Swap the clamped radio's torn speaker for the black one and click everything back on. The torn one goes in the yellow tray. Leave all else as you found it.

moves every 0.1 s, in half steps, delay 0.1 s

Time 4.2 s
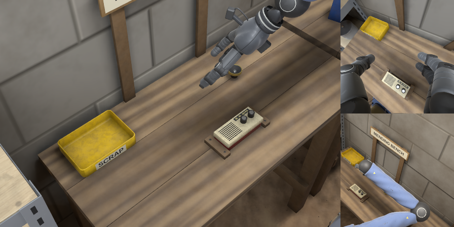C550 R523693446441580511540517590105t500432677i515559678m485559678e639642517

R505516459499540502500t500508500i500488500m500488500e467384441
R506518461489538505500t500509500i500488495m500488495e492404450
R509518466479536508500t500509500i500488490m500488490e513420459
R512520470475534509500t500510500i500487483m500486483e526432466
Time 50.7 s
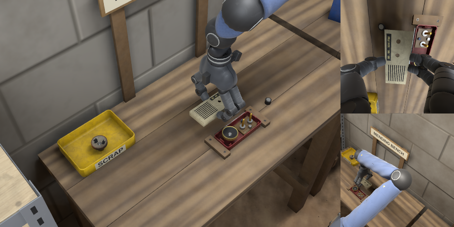C550 R530727440499600501566501425051t500462667i515536664m485536664e623599486

R557516459e520506513
R531522477
R511518489
hold
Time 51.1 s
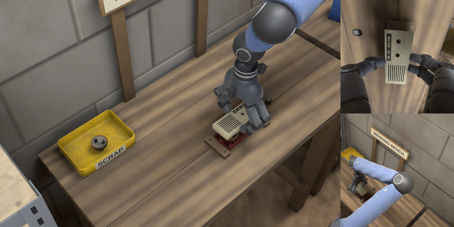C550 R541730433499600501566501425051t500462666i515536664m485536664e625600488

R501498496
hold
hold
hold
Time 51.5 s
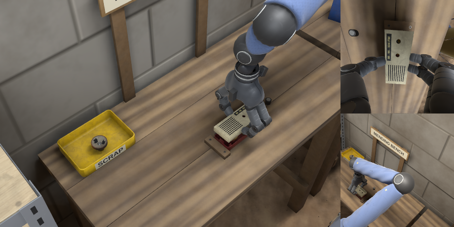C550 R541731433500600500566500425051t500462666i515536664m485536664e625600488

R499504496502500501500
R501510496
R501512496502500501500
R499512498502500501500
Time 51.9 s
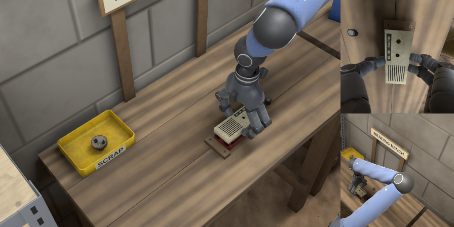C550 R541733433499600501566502424051t500462666i515536664m485536664e624601488

R499512498
R499510498
R501506496
R501504496
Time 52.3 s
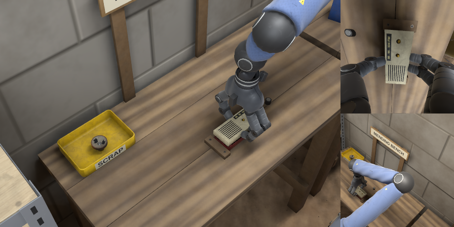C550 R541735433499600502566503425051t500462666i515536664m485536664e622602489

hold
R499500498
hold
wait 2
R499502498t500530484i500478492m500478492
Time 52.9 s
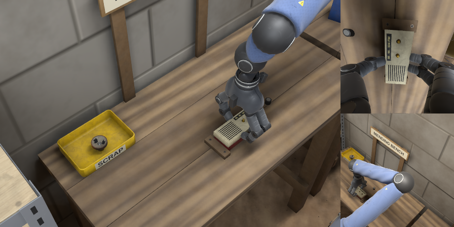C550 R541736433499600502566503425051t500463666i515536664m485536664e622602489

R499508498
R499510498
R499512498
R499516498
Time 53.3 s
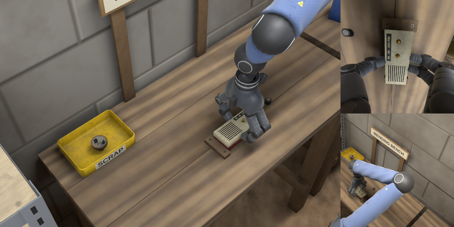C550 R541736433499600502566502425051t500463665i515536663m485536663e622603489

R499520498
R499524498t500529488i500477492m500477492
R499526498e488510503
R499528498
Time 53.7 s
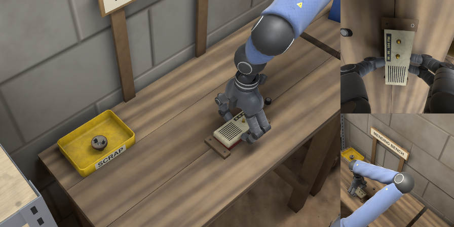C550 R541737433498600502566502425051t500463664i515536661m485536662e621603489

R499532498
hold
R498528501
R498518501
R498506501t500529491i500479495m500479495
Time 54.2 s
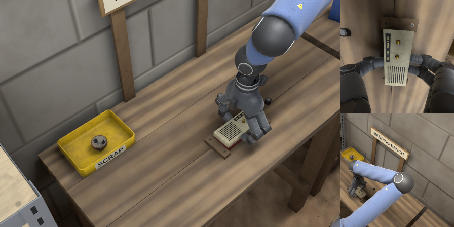C550 R541738433498600502566502425051t500462663i515535660m485535660e621603489

R498496501
R498488501
R499488498
hold
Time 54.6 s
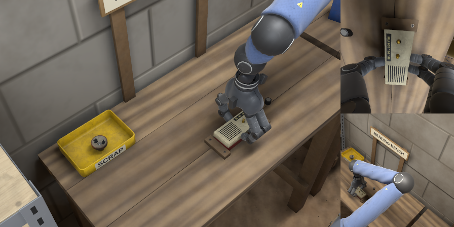C550 R541737433499600502566502425051t500463666i515536663m485536663e622603489

hold
Rt500529487i500477492m500477492
hold
hold
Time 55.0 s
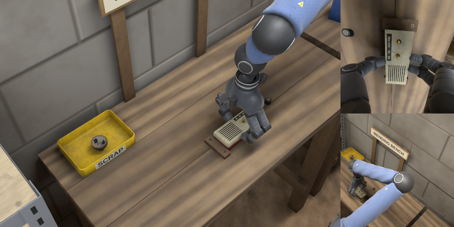C550 R541736433498600503566503425051t500463667i515537663m485537663e622602489

R499496498t500515494i500487496m500487496
R499498498t500500499i500499500m500499500
Rt500499502i500501503m500501503
R499496498t500499504i500502505m500502505
R499492498t500498506i500502506m500502506
R499488498t500498504
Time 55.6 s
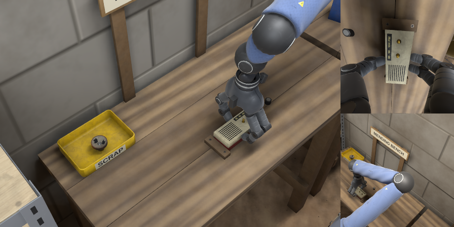C550 R541736433498600502566503425057t500460670i515540667m485540667e622602489

R499470498
R502454499t500499499i500501501m500501501e526478489
R510456507500498500500t500499497m500501500e536478494
R523470523500492500500t500499497e545490504
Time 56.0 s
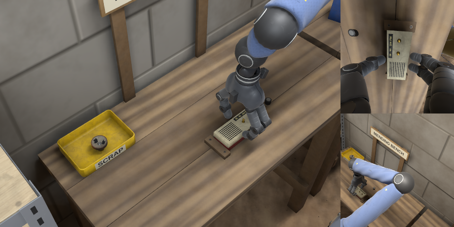C550 R541729433498600502566503425060t500458672i515541670m485541670e627598487

R541486544499478498500t500499498e564500520
R557494563499462498500e583508529
R565498571499450498500t500500499e592512531
R566504573499446498500e591516529
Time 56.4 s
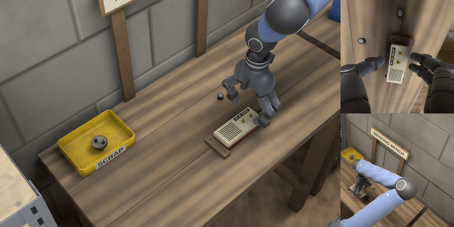C550 R551727444499600501579502439061t500457670i515541671m485541670e644599492

R563514570499448496500e580520527
R556528561499452496500e566526527
R538538541501466498500
R520540521502482499500
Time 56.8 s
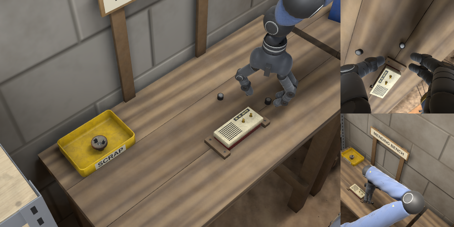C550 R563731458500600499596500471061t500458669i515541671m485541670e657603497

R507526504
R501508498502498499500
hold
hold
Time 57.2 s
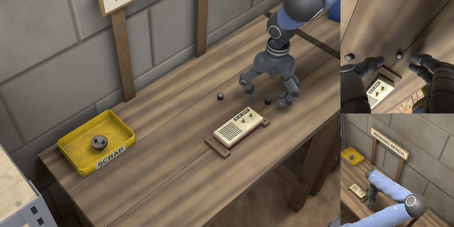C550 R565736460500600500597500476061t500458669i515541671m485541670e657605499

R499498498
hold
hold
hold
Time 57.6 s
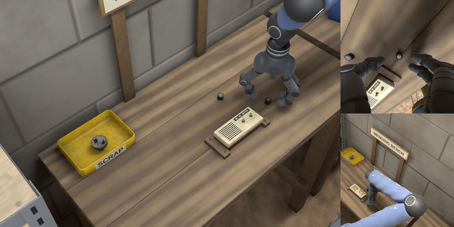C550 R565736460500600500597500476061t500458669i515541671m485541670e657605499

R501514498t500504495i500492490m500492490
R503530497t500512490i500488490m500488490
R503532497i500489492m500489493
R501522498i500491497m500491497
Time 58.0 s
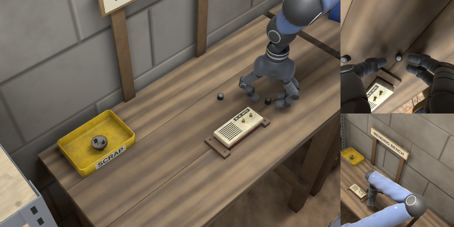C550 R566741460500600500597500476040t500468661i515530661m485530661e655608501

Rt500502498m500494499
Rt500502499i500495499m500495499
Rt500505500
R499498498t500505499i500499499m500499499
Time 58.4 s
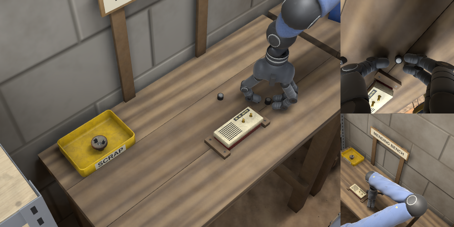C550 R566742460500600500597500476030t500472658i515524660m485524660e654609501

Rt500510496i500494497m500495497
Rt500501500i500499500m500499500
Rt500505498i500494499m500494499
Rt500497502i500503502m500502502
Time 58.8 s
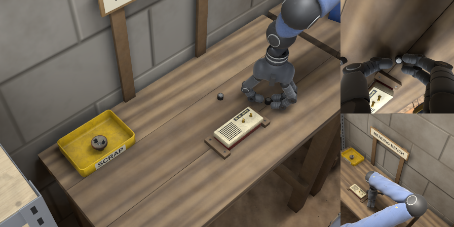C550 R566742460500600500597500476021t500478657i515520659m485521659e654609501

Rt500501502i500498502m500498502
Rt500503502i500497501m500497501
R501498496m500495500
Rt500505500i500495500m500495500
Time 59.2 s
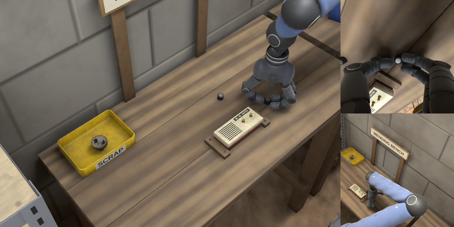C550 R566742460500600500597500476015t500480659i515518660m485518660e654609501

Rt500504500i500495500m500495500
Rt500498500i500501500m500495500
Ri500501500m500495500
Rm500495500
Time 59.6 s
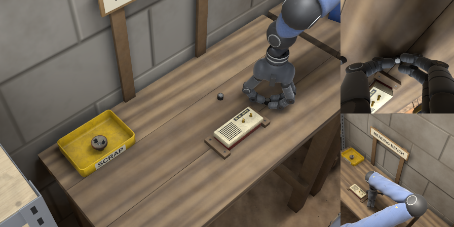C550 R566742460500600500597500476012t500480659i515517660m485512660e654609501

Rm500495500
Rt500506498i500496498m500497498
Rt500515492i500488494m500491494
Rt500502500i500499500m500499500
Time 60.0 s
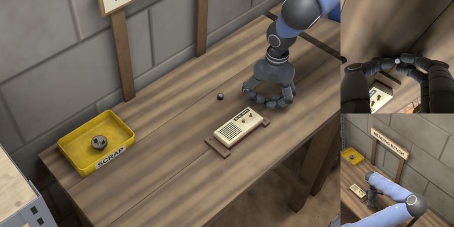C550 R566742460500600500597500476005t500484657i515516660m485506658e654609501

Rt500507496i500492496m500495498
Rt500515491i500484491m500490495
R499496498t500521486i500479487m500485490
R499484498t500519488m500489493e509492495
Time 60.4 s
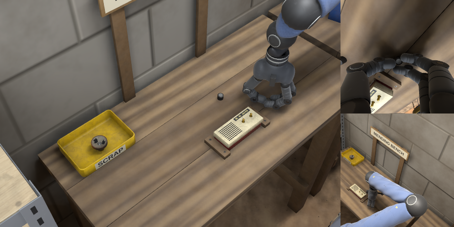C550 R566742460500600500597500476000t500486657i515517660m485498655e654609501

R499466496t500518490i500478489m500492496e516484489
R495446491t500514492i500480490m500494497e522474483
R489434484t500511494i500483491m500497498e516468477
R471440464t500508496i500485493m500499500e487468475
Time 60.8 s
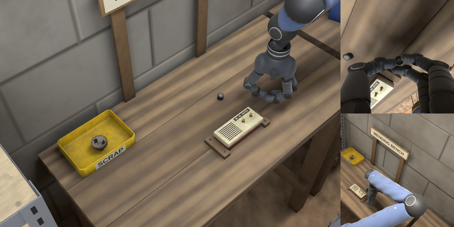C550 R565733459500600500597500476000t500487657i515517661m485498656e657603497

R453454443e453470474
R438478428t500509495i500484492m500498499e427480475
R437494424t500508495i500486493m500499499e417488477
R452506439t500510494i500485492m500498498e432498486
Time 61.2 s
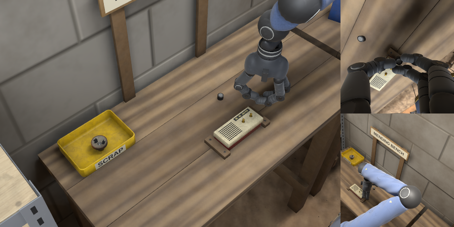C550 R554727445501600501597500476000t500486658i515517661m485498656e643598491

R468510459t500512493i500483491m500496497e453504496
R484508480t500514491i500481489m500494496e480508503
R495502491t500511494i500483491m500496498e497506505
Rt500508495i500485492m500499499e504504505
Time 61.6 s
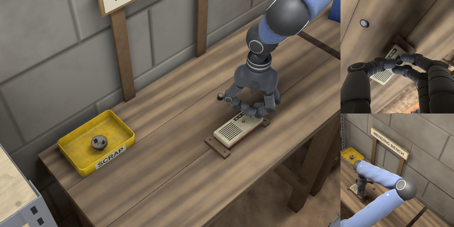C550 R549729440500600500597500476000t500486658i515517661m485498656e636598489

hold
hold
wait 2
R498508492
R497518488502500501500
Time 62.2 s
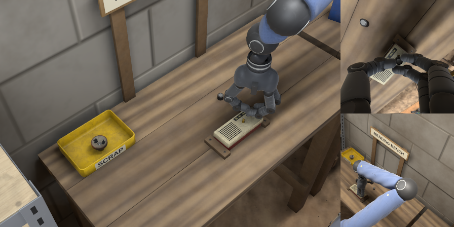C550 R549729440500600500597500476000t500486658i515517661m485498656e636598490

R497518490
R499514496t500509496i500484492m500498499
R499516498t500511495i500482491m500496498
R499516498t500514493i500480489m500494497
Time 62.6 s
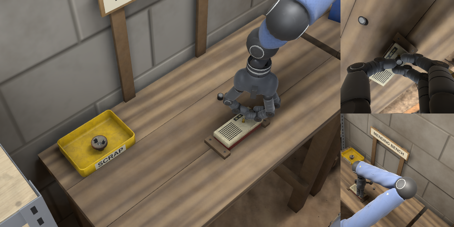C550 R549732439500600502597501476000t500486657i515516660m485498656e633599490

R499510498t500515491i500481489m500493495
Rt500517490i500479489m500492494
R501508498t500519489i500478489m500491493
hold
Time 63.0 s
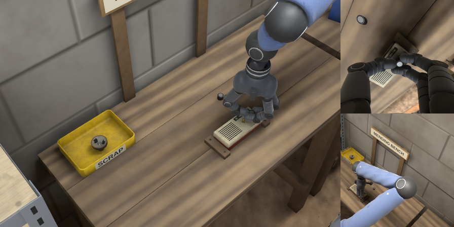C550 R549733439500600502597501476000t500487656i515515658m485496655e633599490

hold
R502496499t500518489
R502486501
R502486501
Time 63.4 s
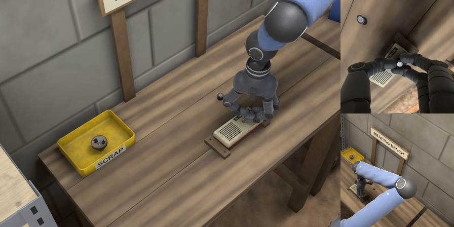C550 R549732439500600501597501476000t500488656i515516659m485496655e634599490

Rt500518489i500475486m500491493
hold
hold
hold
hold
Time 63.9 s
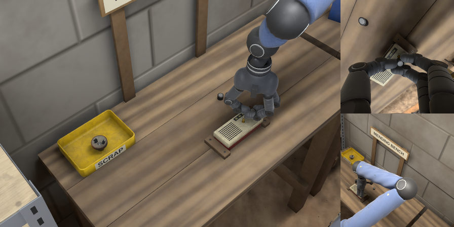C550 R549731440499600501597501476000t500489657i515516660m485495655e635599490

hold
R498502501498500494500
R495506505495500491500e488508503
R495510504494500493500
R498508501
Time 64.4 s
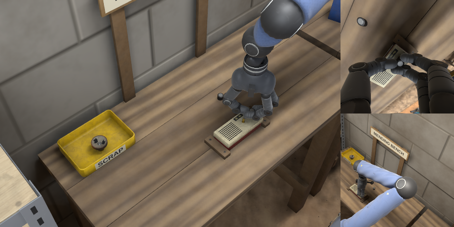C550 R549732440504600498597496476000t500489657i515516660m485495655e633600490

R501508498
R501512498
hold
hold
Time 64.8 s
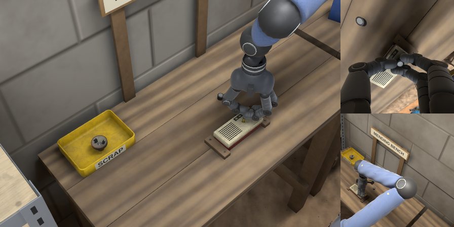C550 R549732440504600498597496476000t500489656i515515659m485495655e632600491

Rt500520486i500477489
hold
hold
R502500499
R502490501
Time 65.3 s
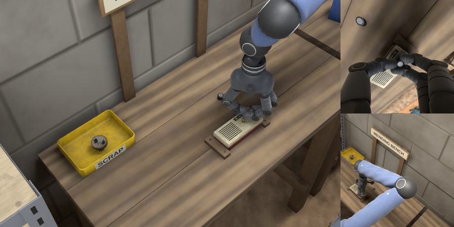C550 R549732440504600498597496476000t500489656i515516660m485495655e633600490

R502490501
Ri500476486
hold
R499496496
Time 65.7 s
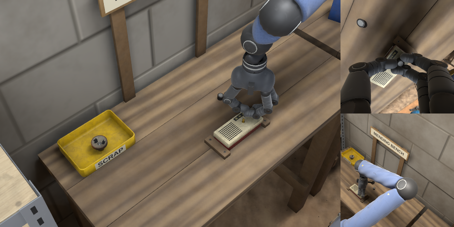C550 R549731441504600498597496476000t500489657i515516661m485495655e634600491

hold
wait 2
R499498498502514499500
R498498499502528499500e499504504
R498498499500536500500
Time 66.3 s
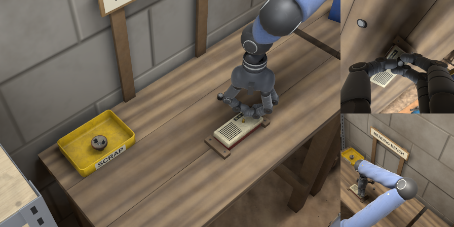C550 R549731441504600498595496470000t500489657i515516661m485495655e634600491

R500498500500536500500
R500498500499536498500i500476485m500491493
R499498498501536498500e500506506
R499498498501536498500
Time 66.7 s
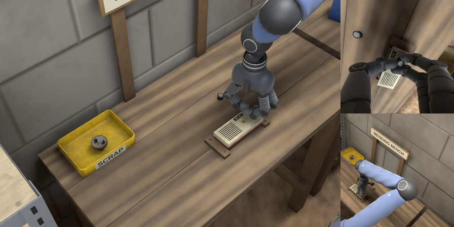C550 R549731442504600497584495446000t500489657i515516661m485495655e634602492

R499498498500534500500
R499500498500522500500
hold
hold
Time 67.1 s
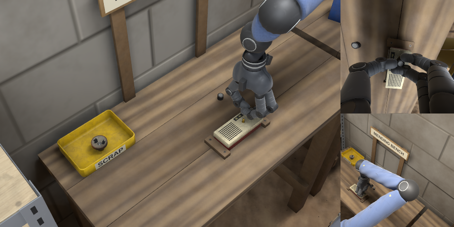C550 R549731442504600497572495431000t500489657i515516661m485495655e634603493

hold
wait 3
R501498498
R501500498
R501502498
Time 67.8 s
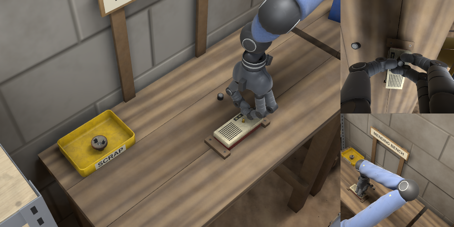C550 R549731442504600497572495431000t500489657i515516661m485495655e634603493

R499502498
R499502498
R499504498
Re501500502
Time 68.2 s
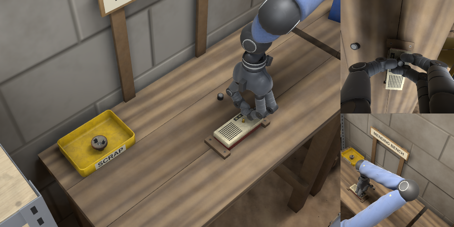C550 R549732442504600497572495431000t500489656i515516661m485495655e634603494

R499504498
hold
hold
hold
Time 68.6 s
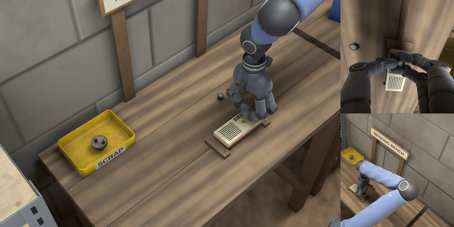C550 R549733442504600497572495431000t500489657i515516661m485495655e634603494

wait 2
Rt500510494i500487494m500495497
R499500496t500499500i500499500m500499500
R499498496t500498500i500501500m500502500
Rt500497500i500501499m500503500
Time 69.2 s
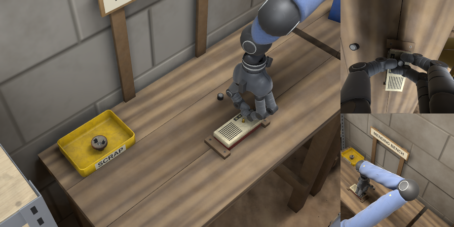C550 R549733442504600497572495431000t500488657i515518662m485495655e634603494

R499496496t500497500i500502499m500505500
R499496496t500492502i500505498m500515503
R499494496t500488504i500509497m500524504
R499494496500498500500i500509497m500521504
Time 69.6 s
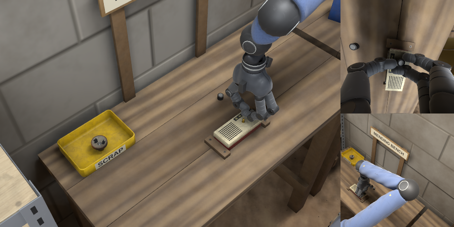C550 R549733442504600497572495431008t500483657i515523661m485504656e634603493

R500496494501486502500t500495501i500504499m500515503
R502498493501472504500i500497500
R502498491503464503500i500494500
R502496491502464501500t500499500e500490492
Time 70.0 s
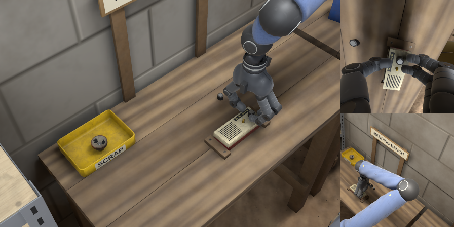C550 R549732441502600498581497441026t500476659i515527660m485522660e634602493

R504496491502464501500i500497500e502490491
R504498491501464504500e507494496
R504498491501464504500
R502498493501468504500
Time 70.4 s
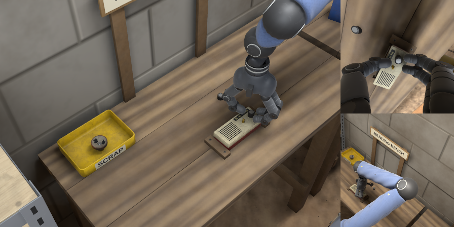C550 R550732440501600499593499464025t500475659i515523660m485523660e634600491

R501498496501480502500
R501498498500492500500
hold
hold
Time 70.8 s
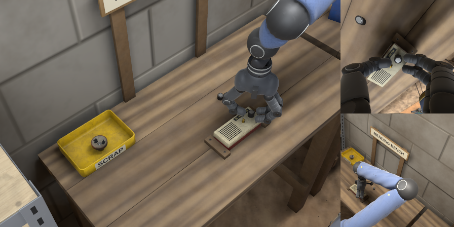C550 R550732439500600500597500477025t500475659i515523660m485523660e635600491

R499498496
hold
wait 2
Rt500505500i500496500m500495500
hold
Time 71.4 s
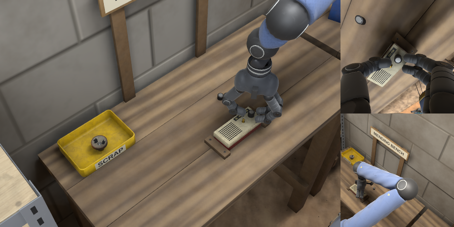C550 R550732439500600500597500476023t500476659i515522660m485522660e635600491

Ri500496500m500495500
Rt500503500i500496500m500495500
Rt500503500i500496500m500495500
Rt500503500i500495500m500495500
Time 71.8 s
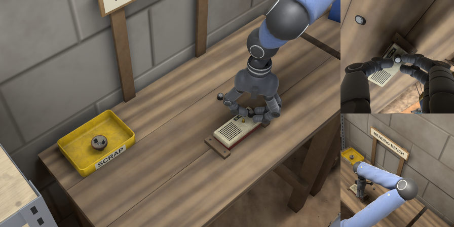C550 R550732439500600500597500476013t500481659i515518660m485515660e635600491

R499498498t500504500i500501500m500495500
Rt500499500m500495500
Rm500495500
Rt500500499i500499500m500500499
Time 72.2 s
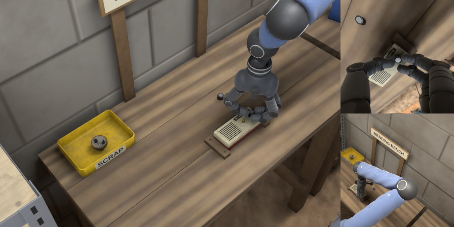C550 R550732439500600500597500476010t500482659i515519660m485510660e635600491

Rt500510494i500492496m500495496
Rt500519488i500485492m500489492
Rt500522485i500480489m500484490
Rt500521486
